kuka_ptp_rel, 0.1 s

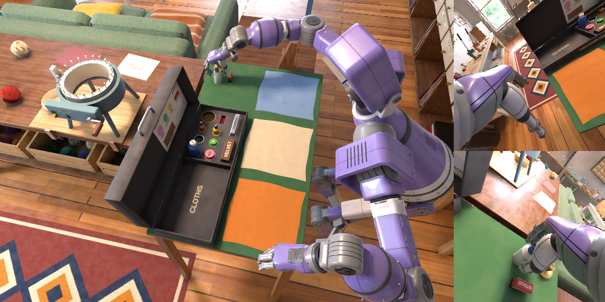R joints 124 53 -89 74 -108 57 -151, 685 -343 54, -1 -1 -100, 100 -5 -1, 46, tips 15 17 125, 24 77 125, 6 77 125, -10 40 66. L joints -15 67 96 118 93 -97 4, 325 482 208, 0 0 -100, -100 0 0, 96, tips 15 12 123, 21 -106 124, 4 -106 125, -13 -107 122. Torso joints 271. Base. Camera 401 717 1096, 13 -53 -84, -98 -18 -4

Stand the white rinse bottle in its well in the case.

R: GRIP(44.7)
R: SET_thumb({thumb_x 0.0, thumb_y 1.4, thumb_z 0.0})
R: SET_index({index_x 0.0, index_y -1.0, index_z 0.0})
R: SET_middle({middle_x 0.0, middle_y -1.5, middle_z 0.0})
